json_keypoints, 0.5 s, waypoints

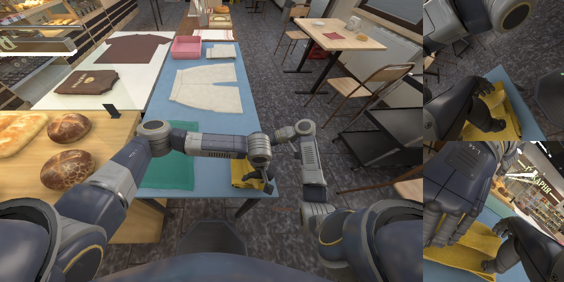R 448 -180 45, 0 33 -94, 10 94 33, 71, tips 15 4 124, 21 90 125, 4 89 125, -13 89 121, -27 91 109. L 316 -175 47, 1 32 -95, -8 94 32, 71, tips 15 -4 124, 21 -90 125, 4 -89 125, -13 -89 121, -27 -91 108. Base. Head 0 54. Camera 106 -2 615, 58 0 -81, 0 -100 0
{"right": {"points": [447.9, -219.8, 158.4, 443.4, -223.1, 30.2, 452.1, -137.9, 59.7], "thumb": [15.1, 4.0, 124.1], "index": [20.7, 89.8, 124.9], "middle": [4.0, 89.4, 125.3], "ring": [-12.6, 88.9, 121.4], "little": [-27.5, 90.6, 108.7]}, "left": {"points": [314.8, -213.2, 160.9, 312.1, -131.8, 61.7, 319.6, -217.4, 32.8], "thumb": [14.9, -3.8, 124.3], "index": [21.1, -89.5, 125.0], "middle": [4.0, -89.3, 125.0], "ring": [-12.7, -89.3, 121.3], "little": [-27.5, -91.1, 108.4]}, "base": [0.0, 0.0, 0.000], "head": [0.001, 0.948]}

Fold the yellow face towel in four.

{"right": {"points": [447.6, -201.1, 164.3, 443.0, -221.0, 37.6, 451.8, -132.5, 55.9], "thumb": [14.9, 3.4, 124.2], "index": [21.3, 90.4, 125.6], "middle": [4.0, 89.6, 125.2], "ring": [-12.7, 89.6, 121.2], "little": [-27.4, 91.7, 108.4]}, "left": {"points": [317.3, -195.0, 165.5, 314.5, -126.3, 57.2, 322.0, -214.9, 38.8], "thumb": [14.9, -4.3, 124.4], "index": [21.0, -89.6, 125.0], "middle": [4.0, -89.1, 125.1], "ring": [-12.7, -89.6, 121.3], "little": [-27.8, -91.1, 108.7]}}
